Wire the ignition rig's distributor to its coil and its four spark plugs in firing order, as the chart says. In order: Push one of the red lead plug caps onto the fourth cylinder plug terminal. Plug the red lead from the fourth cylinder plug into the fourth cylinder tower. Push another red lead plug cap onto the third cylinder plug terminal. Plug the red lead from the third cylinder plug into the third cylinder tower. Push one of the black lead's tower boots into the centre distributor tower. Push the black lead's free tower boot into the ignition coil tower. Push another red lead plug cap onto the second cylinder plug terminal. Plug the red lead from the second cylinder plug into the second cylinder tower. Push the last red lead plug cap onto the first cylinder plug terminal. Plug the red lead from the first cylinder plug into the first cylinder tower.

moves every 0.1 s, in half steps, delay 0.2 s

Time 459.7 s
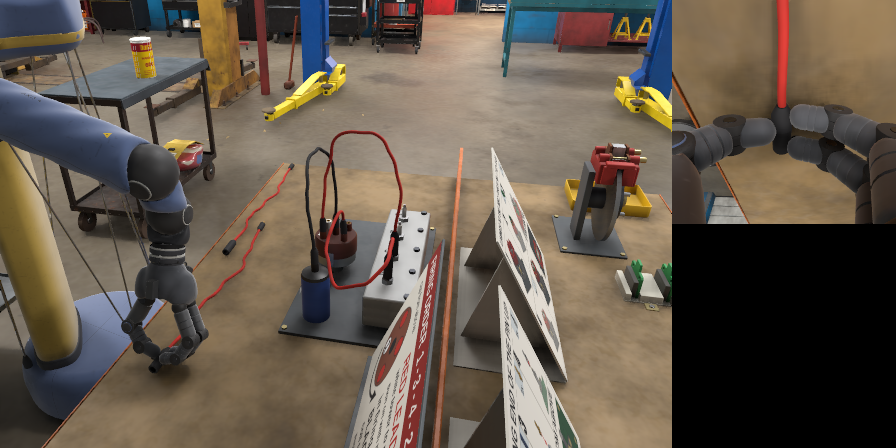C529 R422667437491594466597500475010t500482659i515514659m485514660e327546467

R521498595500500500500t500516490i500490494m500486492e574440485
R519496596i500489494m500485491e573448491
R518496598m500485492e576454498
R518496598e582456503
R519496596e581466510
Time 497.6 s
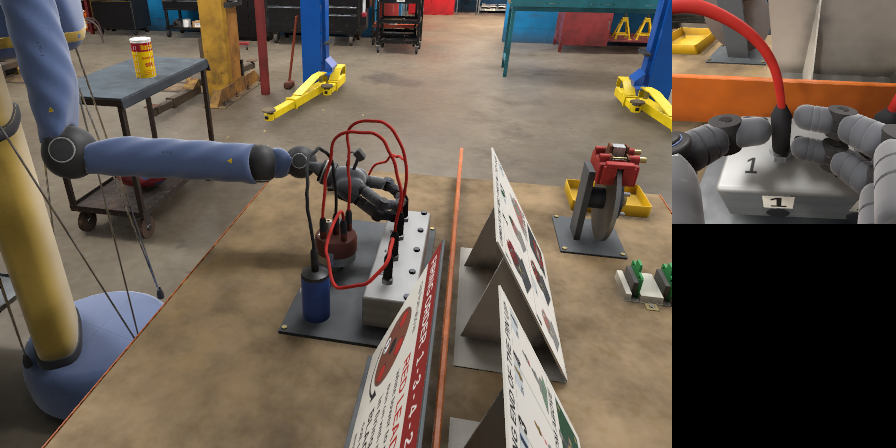C529 R535641537593533484482503402022t500475659i515520659m485520660e345608534

Rt500501500
Rt500501500
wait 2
R490492501
R480488503e490500490
R467482507e477500488
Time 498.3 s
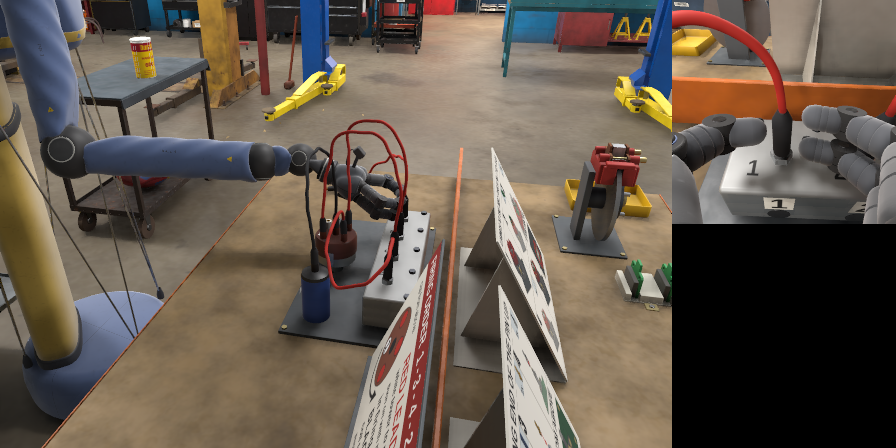C529 R535640537593533484482503402028t500474658i515524660m485524660e344608533

R454476509t500498500i500503500m500502500e464502487
R440472511501502503500e453502486
R426470515503502506500i500502500e443502483
R410466520505502512500e434500483
R397464522507504517500e430500483
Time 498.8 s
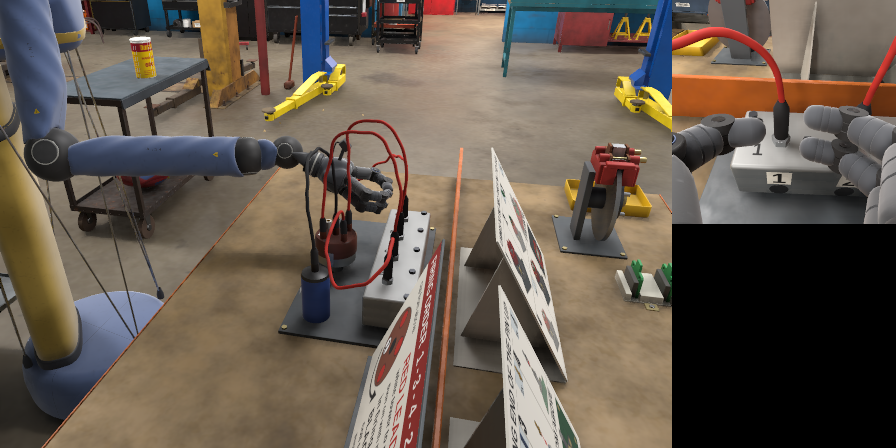C529 R523635539592535483481503402031t500472658i515526660m485526660e331608529

R387460524508506523500e430500487
R385462529510506524500e435500494
R394468541512508525500e447506510
R408478553512510525500e467514528
R434492576514510525500e499522545
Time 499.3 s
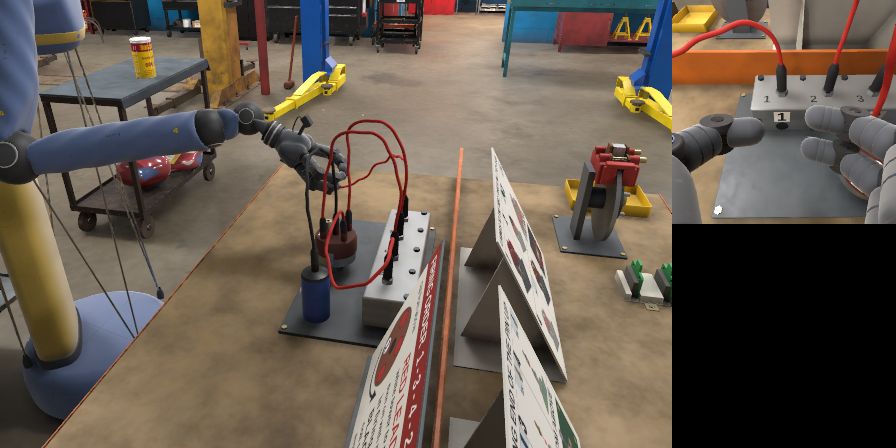C529 R494626546583552483476507403032t500472658i515526660m485526660e312609527

R459506598514510525500e529526552
R480514614513510527500e557522551
R489520621513512527500e575516547
R491522627514512528500e586516555
R490522629513512530500e585524575
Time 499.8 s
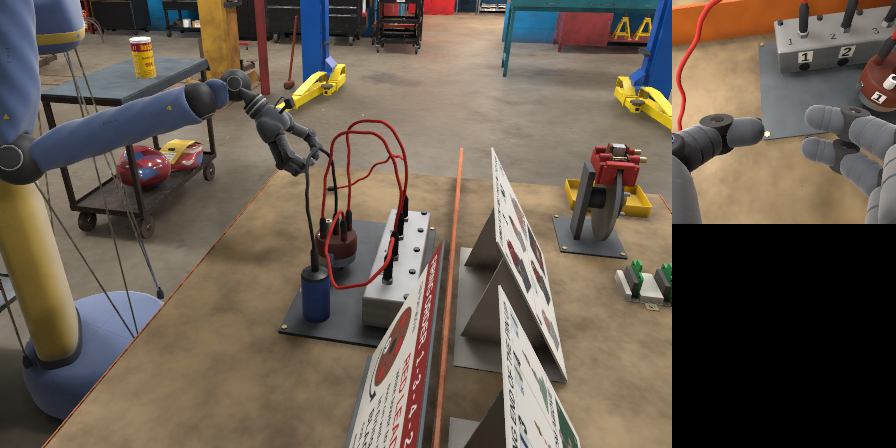C529 R480627570567572483464512407032t500472658i515526660m485526660e321612535

R491518627512512533500e585530605
R495524631514512537500e581532632
R511530615512514536500e582524639
R526540600511514538500
R541550576510512537500
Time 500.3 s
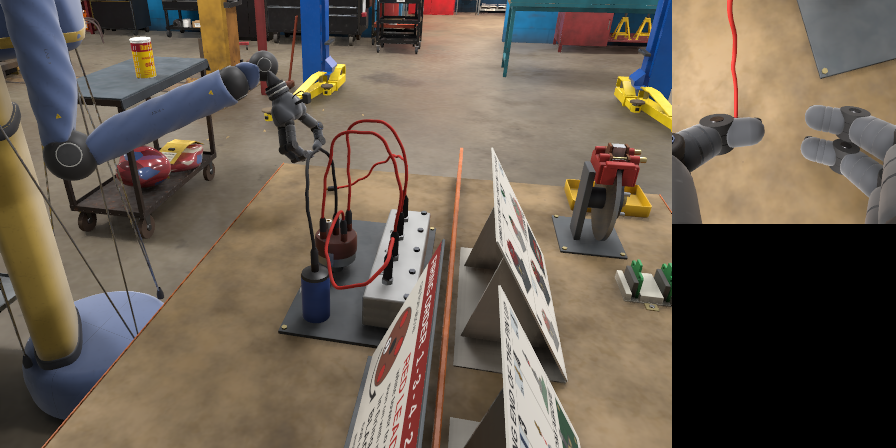C529 R478635603542590486450510414032t500472658i515526660m485526660e344617557

R547556552508510532500
R539556532507506522500
R524548515503504511500
R509532505502502505500
R500516500500500500500
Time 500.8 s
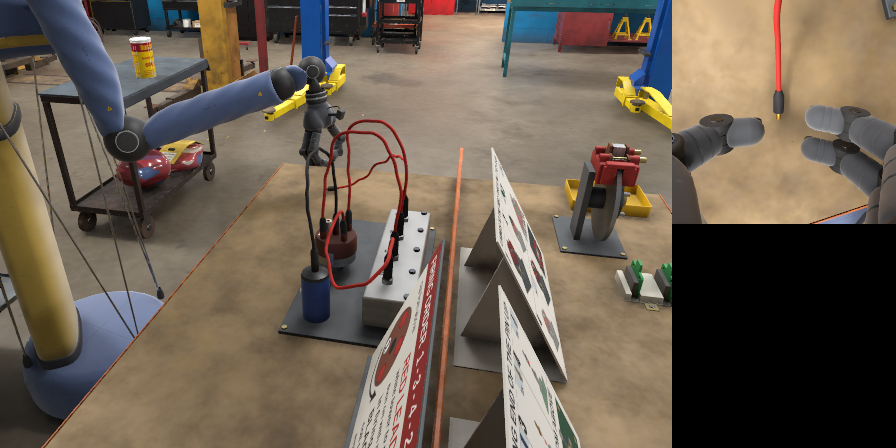C529 R488651619514599490440500420032t500472658i515526660m485526660e360616583

R496508500
hold
R500496500
hold
hold
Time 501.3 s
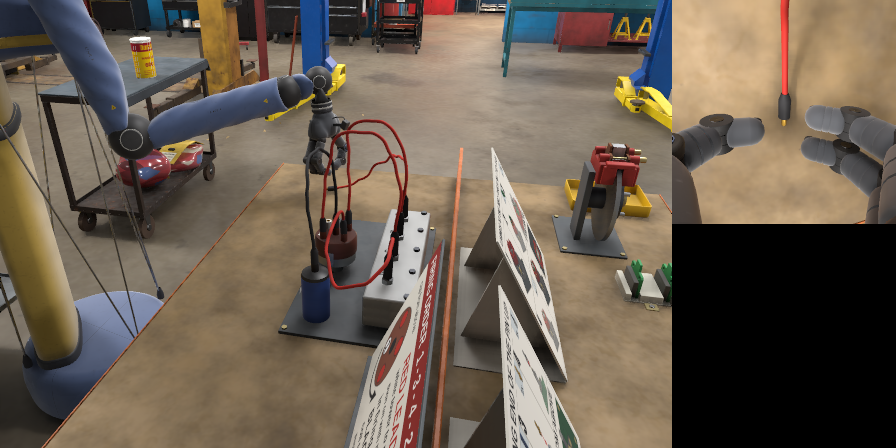C529 R489655619513599490440499420032t500472658i515526660m485526660e360616584

hold
R499508497502498501500t500502500i500499500m500499499
R501524494t500504499i500498499m500497499
R504538493503496504500t500502500i500499500m500499500
R504544493503494504500t500502499i500499499m500498499
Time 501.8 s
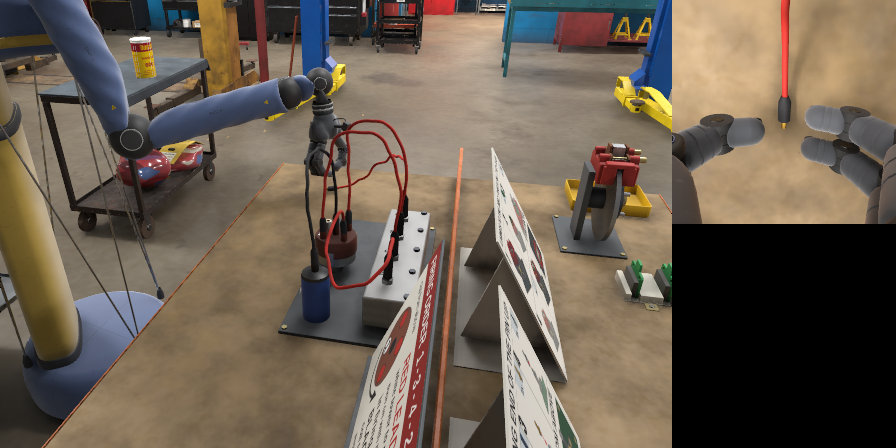C529 R490658618512599491441500419029t500474658i515526660m485525660e359617585

R503540495t500503499i500497499m500497499
R499532497500500500500t500499501i500499501m500500501
R498522499i500500501m500501501
R497512501t500498501
R497504501
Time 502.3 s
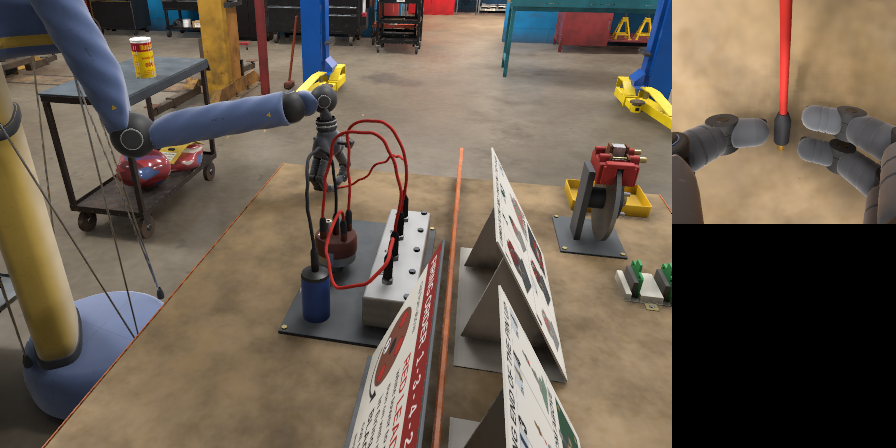C529 R491669617510599493443500418026t500475658i515524660m485524660e359617589

hold
hold
R499494502
Rt500505500i500496500m500496500
Ri500495500m500495500
Rt500505500i500495500m500495500
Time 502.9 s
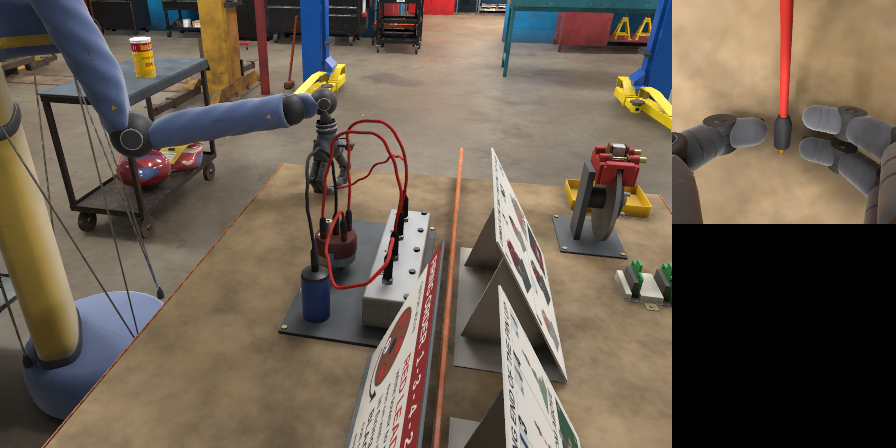C529 R491669617510599492443500418026t500475659i515524660m485524660e359617589

Rt500503500i500495500m500495500
Rt500503500i500495500m500495500
Ri500495500m500495500
Rt500503500i500495500m500495500
Rt500504500i500495500m500495500
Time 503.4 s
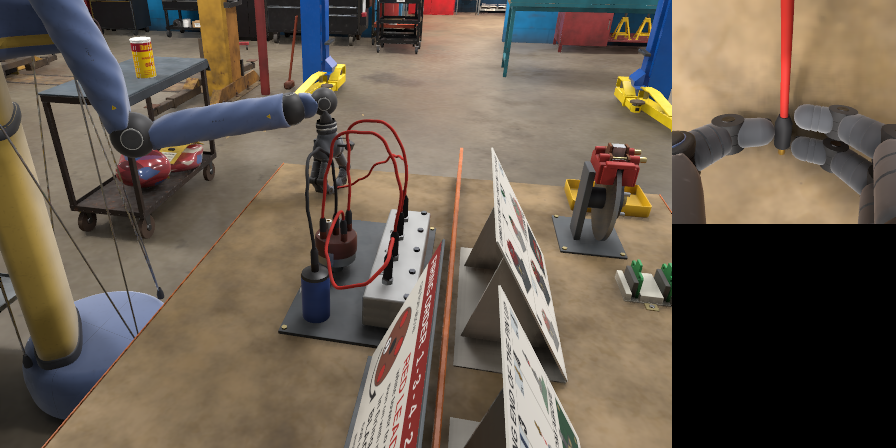C529 R491669617510599492443500418012t500481659i515516660m485516660e359617589

Rt500499500i500495500m500500499
Rt500502498i500498498m500497498
Rt500509494i500494495m500493495
Rt500515491i500490494m500488494
Rt500516490i500488493m500487493
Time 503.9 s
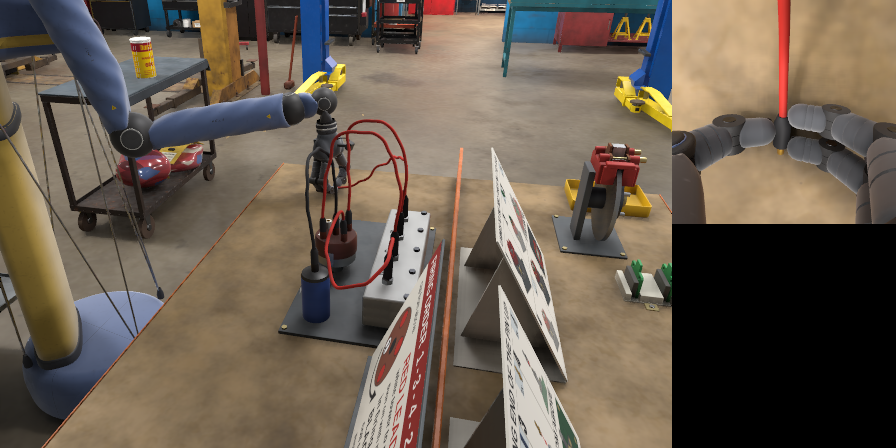C529 R491669617510599492443500418008t500482658i515512659m485513659e359617589

Rt500515491
Rm500487493
hold
Rt500515491i500487493m500486493
R498492499
R498486499
R497472496
R495456493497498496500
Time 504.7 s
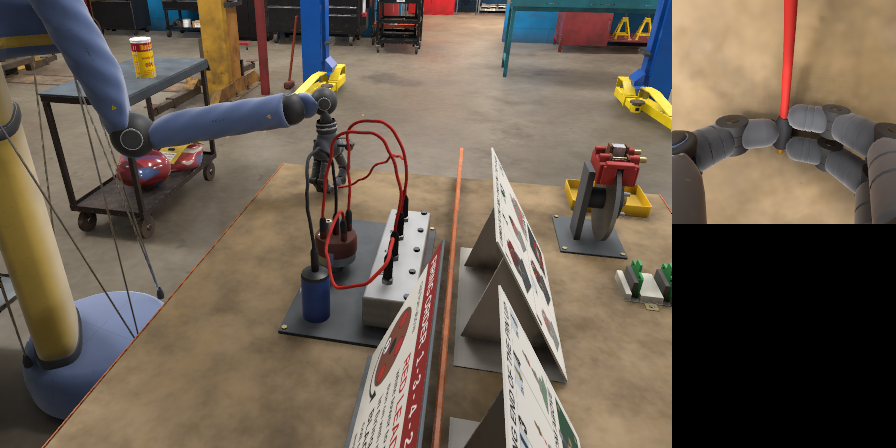C529 R491669617510599492443500418006t500484658i515512659m485513660e359617589

R490436481495494493500
R484420466491490491500
R479412450489488487500e479500439
R473418431488486480500e460502426
R466432416489484474500
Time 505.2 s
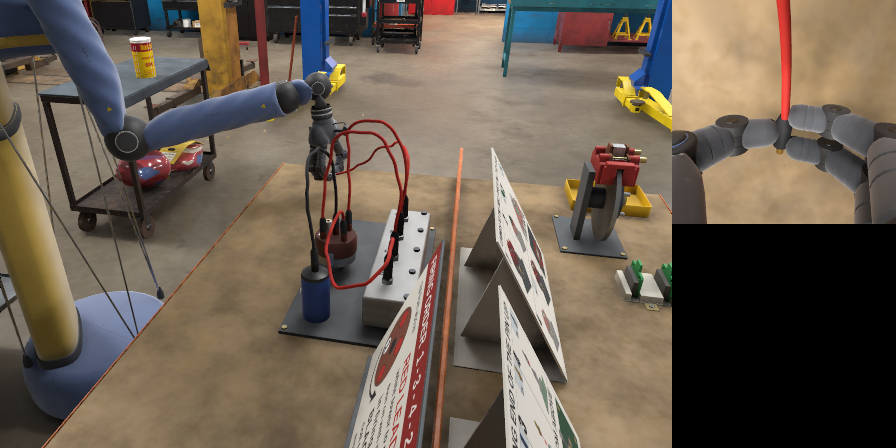C529 R489653611517598488447499415006t500484658i515512659m485513660e355617576

R462448402491482470500
R460458397492484464500
R458466400492486460500
R458468400491488457500e362498440
R458468396491492454500e352500471
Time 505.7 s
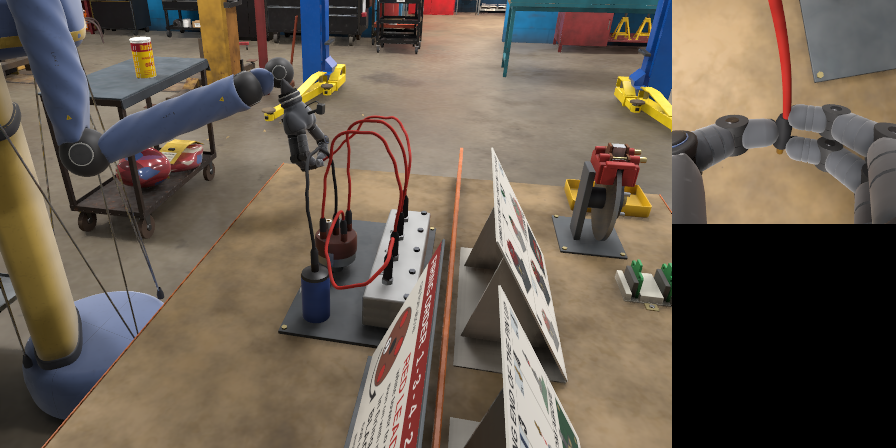C529 R480637586546588485461504408006t500484658i515512659m485513660e328618554

R456468392489498453500e349498498
R456468392485504451500e361486489
R460468388481512451500e383480476
R467472389478520456500e416486491
R482478397476528460500e458500523
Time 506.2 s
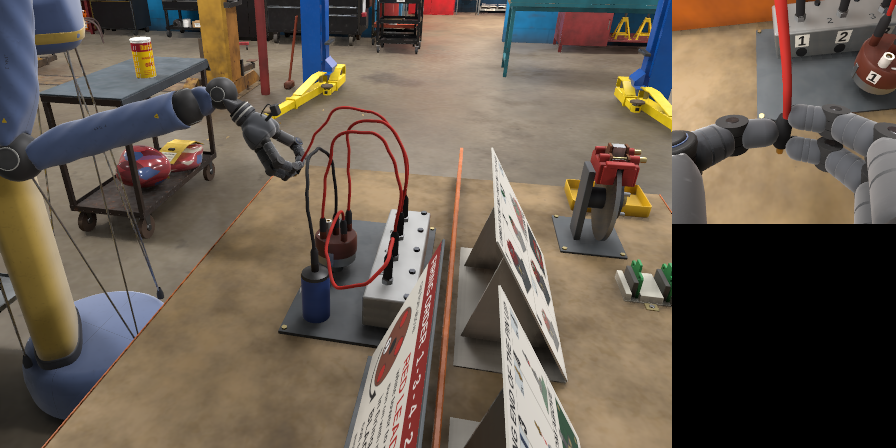C529 R470628558577560480468510406006t500484658i515512659m485513660e292616549

R509488412473532465500
R536500420473532474500
R563508429477528483500
R574514438483522489500e598518525
R573518444490514493500
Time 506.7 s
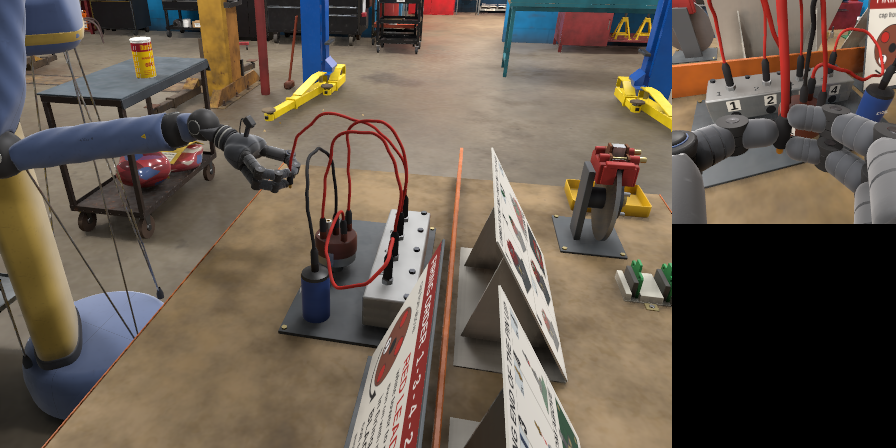C529 R473624531583529452449503414006t500484658i515512659m485513660e296620559

R556518455496506495500
R538516468
R524512481
R515508490
R507504495
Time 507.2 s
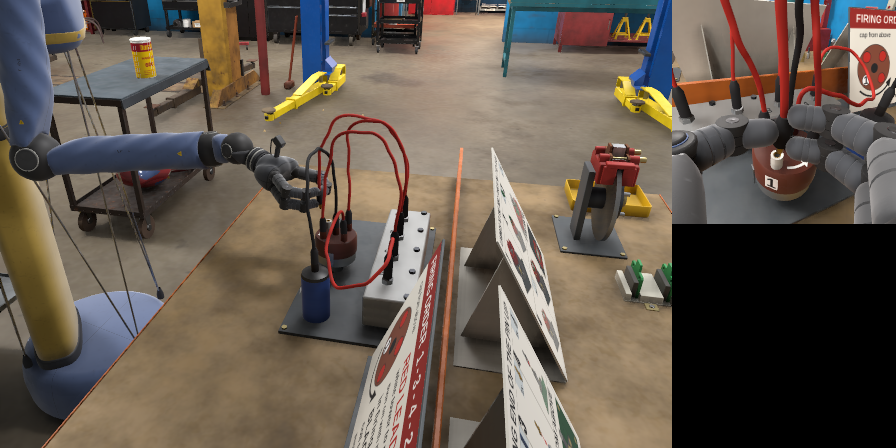C529 R489629519580521443442500419006t500484658i515512659m485513660e311620558

hold
R498498499
hold
hold
R497498501499500502500
R496502503
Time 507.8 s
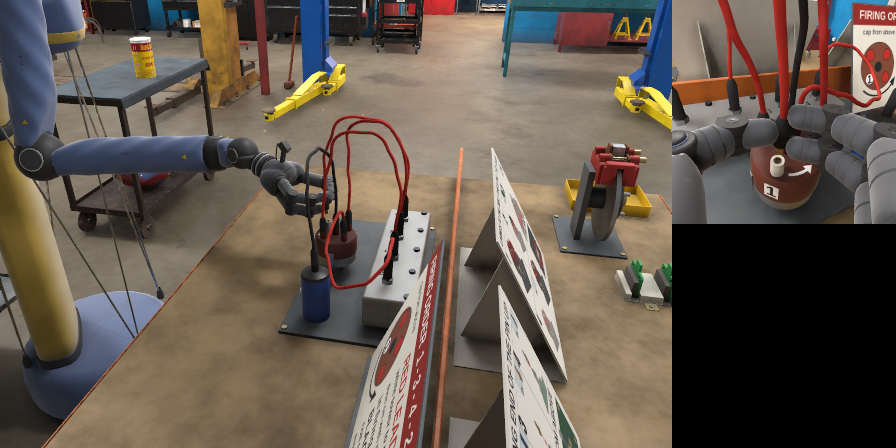C529 R491631518580521443442500419006t500484658i515512659m485513660e312620558

R496504507500500504500
R496506507
R499506502
R501506498
R504504497e511498492
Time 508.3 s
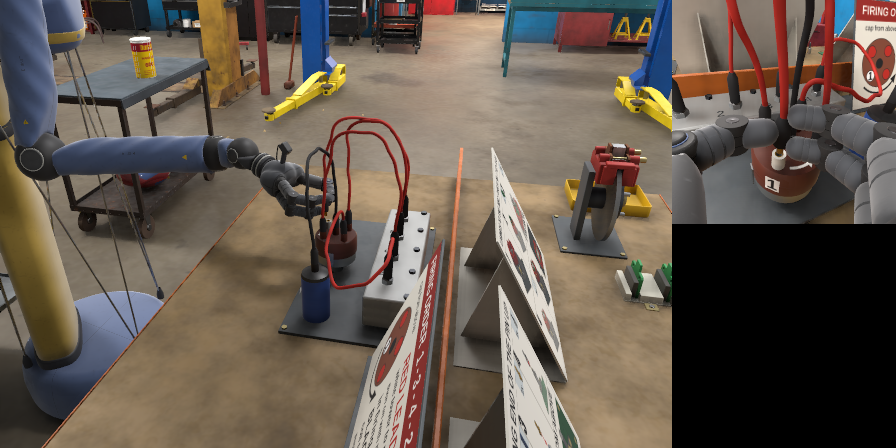C529 R491633518579523443442499419006t500484658i515512659m485513660e313621558

R505504496e512498491
R505504496e512498495
R501504498e508500498
R496502503e503500499
R494502503499500502500e503500499
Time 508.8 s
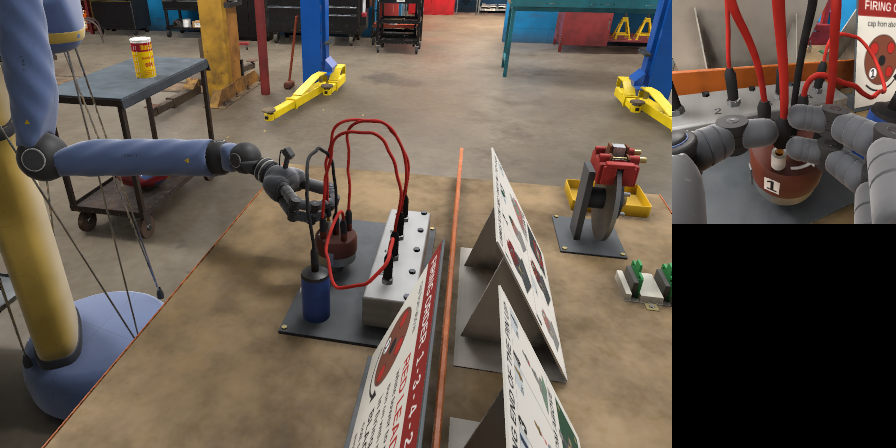C529 R493635517579523443442499419006t500484658i515512659m485513660e314620558

hold
hold
hold
R495502502501500498500
R495506502
R495512502
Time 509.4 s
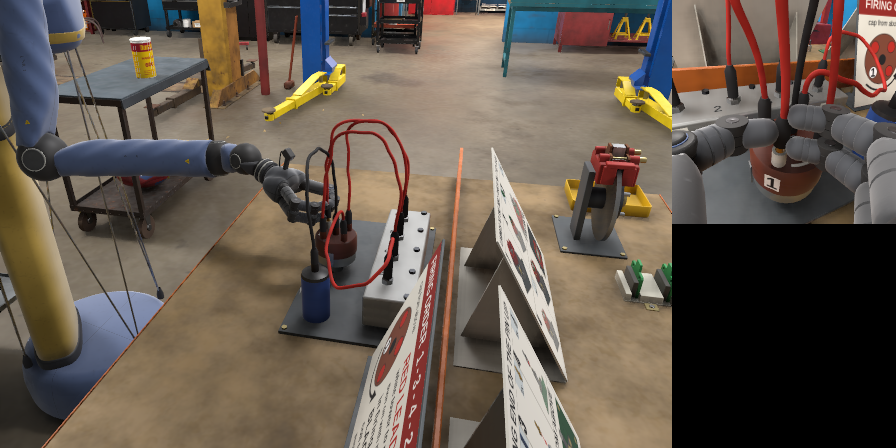C529 R492636517579523443442498419006t500484658i515512659m485513660e314620558

R496514503
R495516502
R495518502
hold
hold
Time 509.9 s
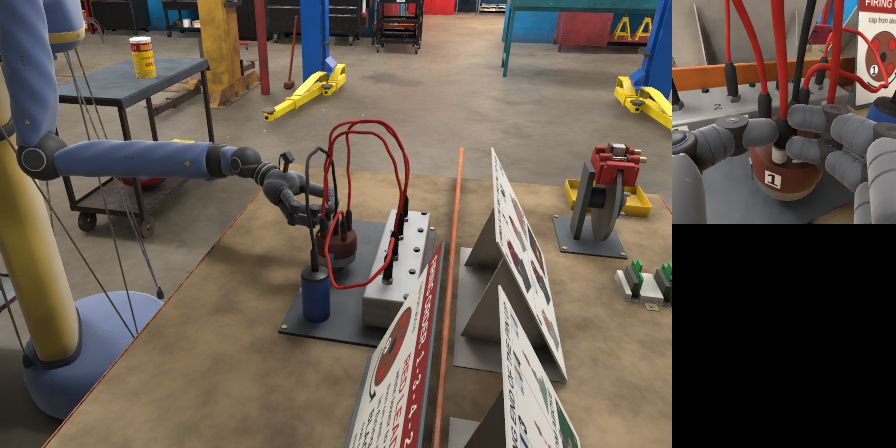C529 R492638518579523443442499419006t500484658i515512659m485513660e314621558

hold
R495512502
hold
R495514502
hold
R495516502
R495518502
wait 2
R495506502t500514491i500489494m500488493
R495496502t500505497i500498498m500497497
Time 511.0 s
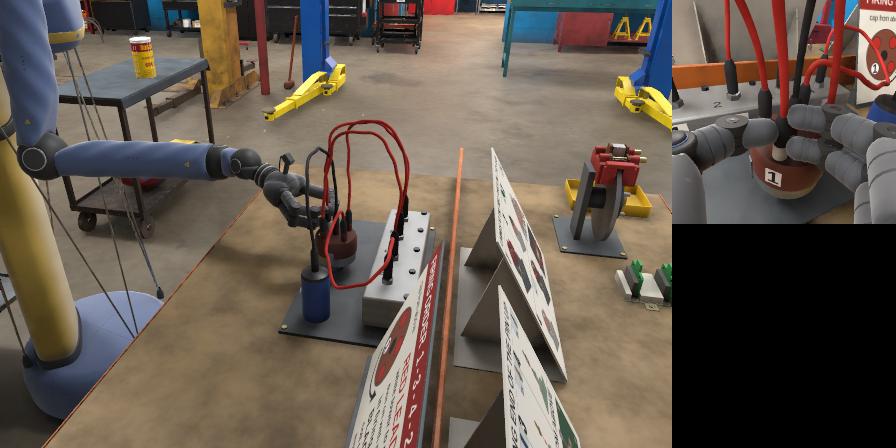C529 R492638518579523443442499419006t500484658i515512659m485513660e314621559

R495494502t500494501i500509500m500508499
R495492502t500490501i500513501m500512500
R495490502t500489501i500513501m500512501
R495486502i500507501m500507501
R497486501t500498500i500502500m500502500e505496491
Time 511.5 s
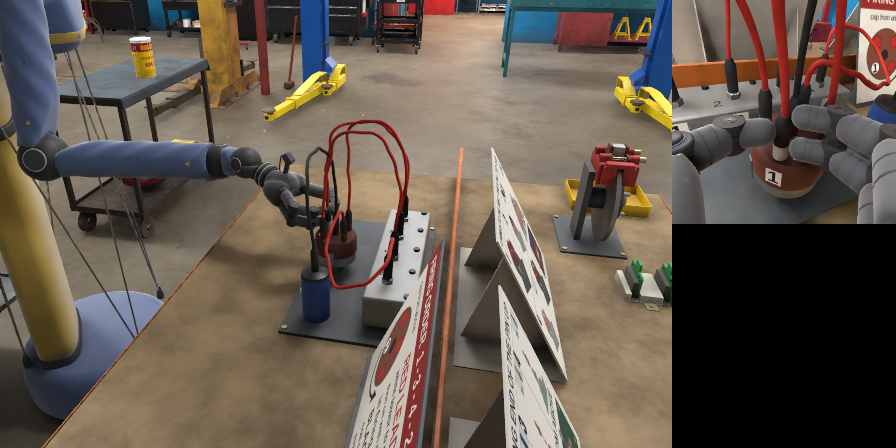C529 R492638518579523443442499419021t500477659i515521660m485521660e313621559

R497490501
R499492502t500501500
hold
hold
hold
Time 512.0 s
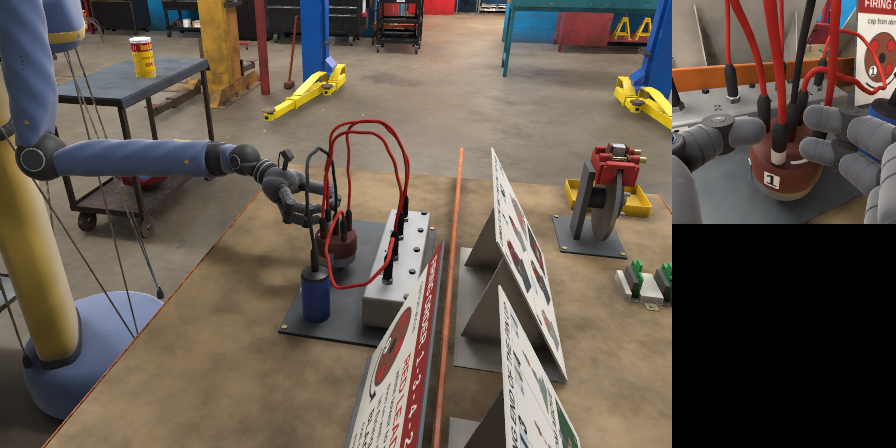C529 R492636518579523443442499419029t500473659i515525660m485525660e313620558

R490494506
R483492511
R472486519
R461482527
R450478534e460502510
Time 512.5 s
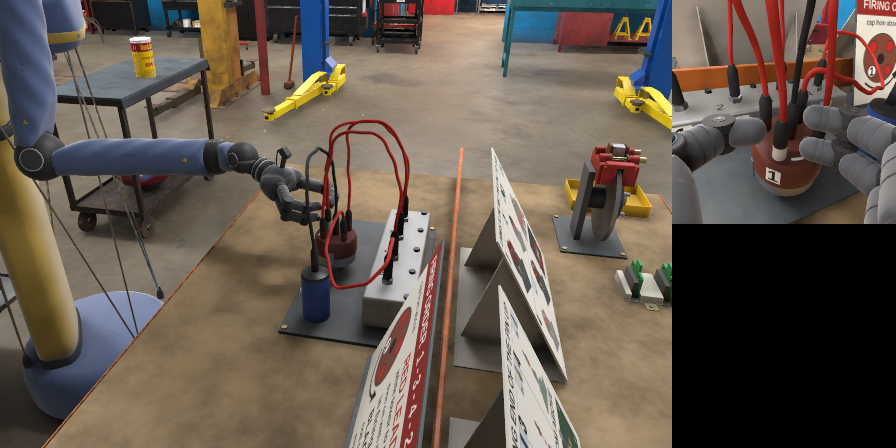C529 R489635520579523443442499419029t500474659i515525660m485525660e310621559

R441472543t500496500i500504500m500504500e454502514
R431466549t500489503i500513505m500513505e445500523
R421462553t500486510i500521517m500521517e436498529
R413458553t500478517i500517515m500517515e429496530
R406458547e421494528
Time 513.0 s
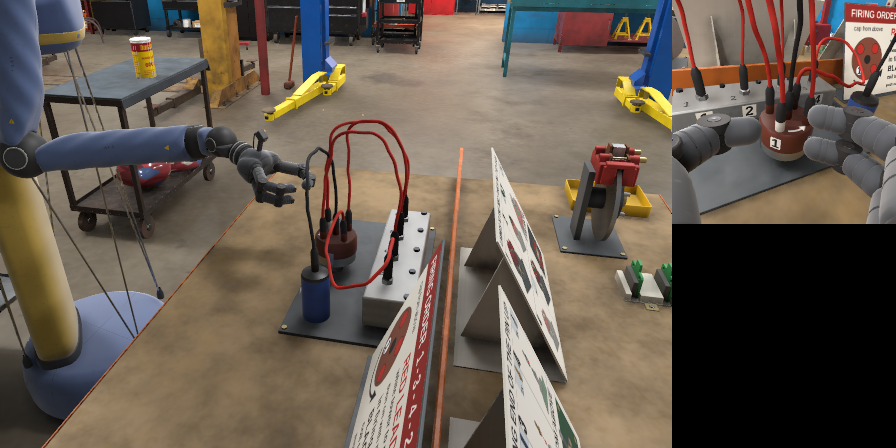C529 R472627532579524444442499418049t500465662i515537667m485536667e295621565

R408464537t500490508i500506504m500507504e420488523
R413470526e423484516
R435478515e443486508
R457486509e463492505
R479492505e483496502
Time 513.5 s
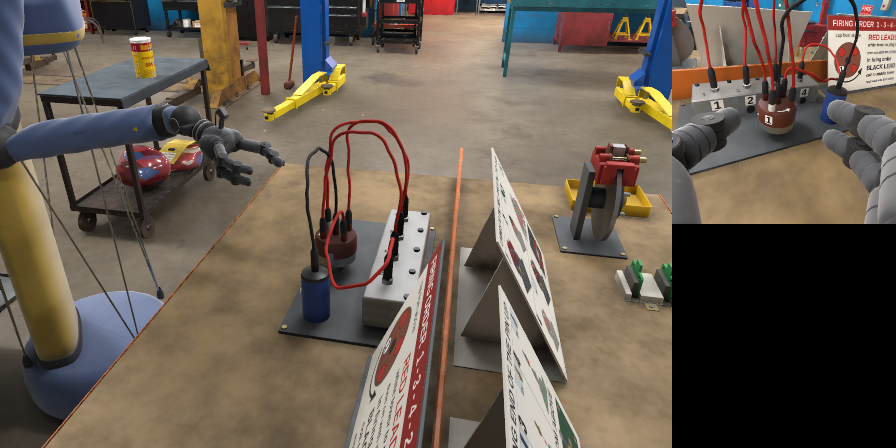C529 R449618541579524444442499418080t500448677i515550678m485551678e274617570

Re497498501
hold
hold
hold
hold
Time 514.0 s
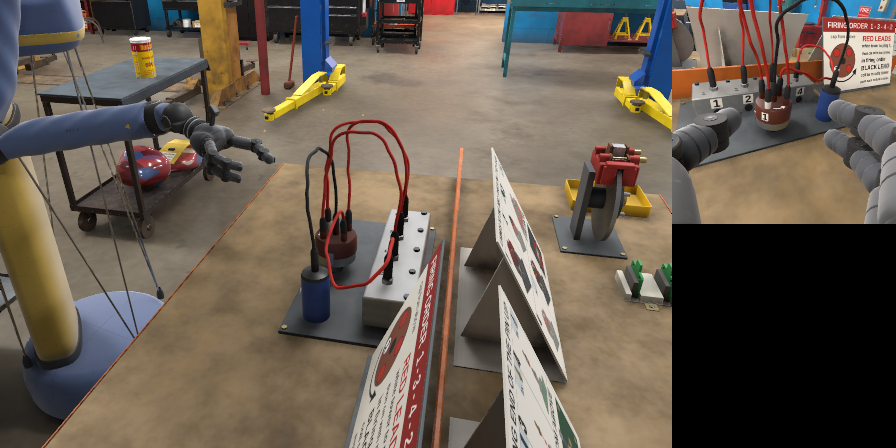C529 R446618541579523443442499419080t500448677i515550678m485551678e272617571

hold
hold
hold
hold
hold
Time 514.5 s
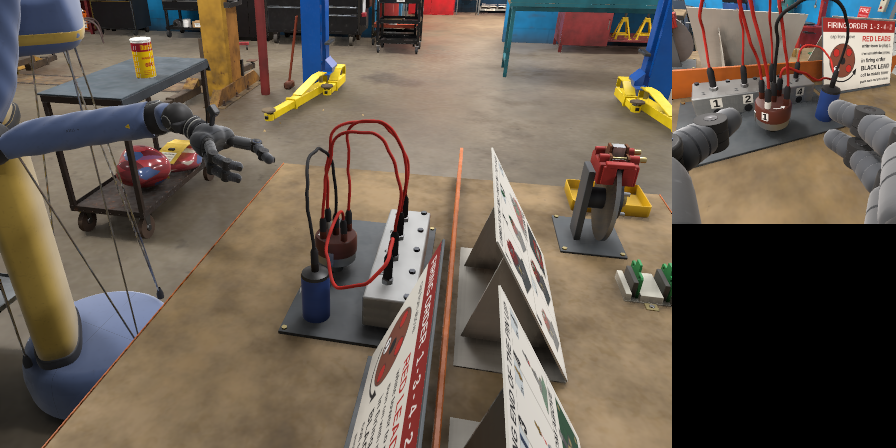C529 R446618541579523443442499419080t500448677i515550678m485551678e272617571

hold
hold
hold
hold
hold
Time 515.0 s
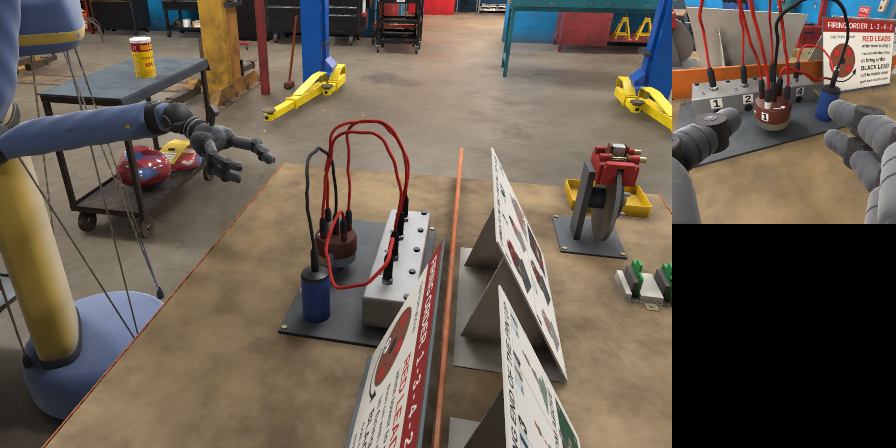C529 R446618541579523443442499419080t500448677i515550678m485551678e272617571

done
